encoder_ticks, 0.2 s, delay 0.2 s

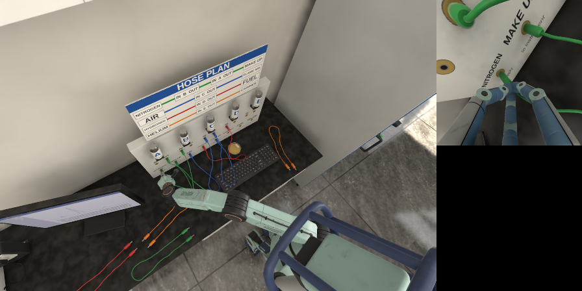R joints -41 64 55 108 -36 94, 663 440 78, 76 -1 -65, -65 0 -76, 0, tips 0 -1 146, 6 7 148, -5 7 149. Torso joints 268. Base. Camera 167 381 1216, 39 -25 -89, -53 -85 1
1580,2771,2670,3274,1635,3116,0,0,-1,146,6,7,148,-5,7,149,268,0,0,2048

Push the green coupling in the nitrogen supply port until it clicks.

1595,2808,2584,3334,1630,3033,21,0,13,136,-17,-10,130,20,-12,129,268,0,0,2048
